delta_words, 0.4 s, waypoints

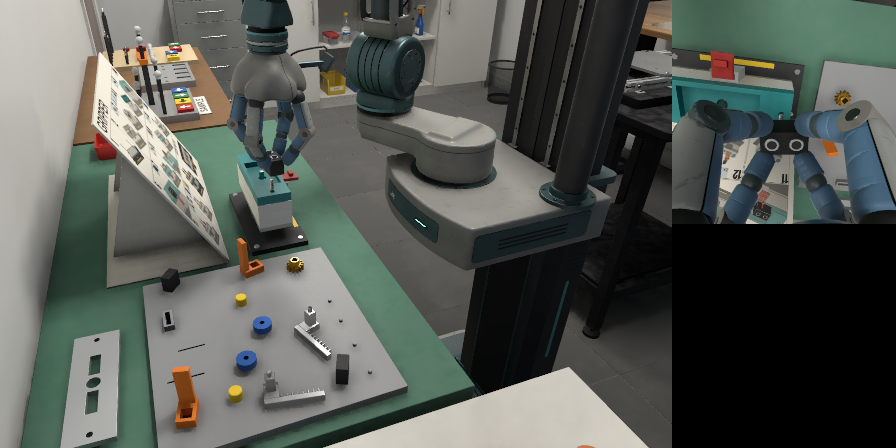R -106 339 766, -3 100 -2, -30 -3 -95, 34, tips 0 -27 156, 27 0 157, 0 26 156, -26 0 157. Base. Camera 1359, 0 53 85, 100 1 0

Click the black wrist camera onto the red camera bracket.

R right 17 down 33 away 82 cw 7 close 15t500509496i484500493m500485493r516500493 B500500500
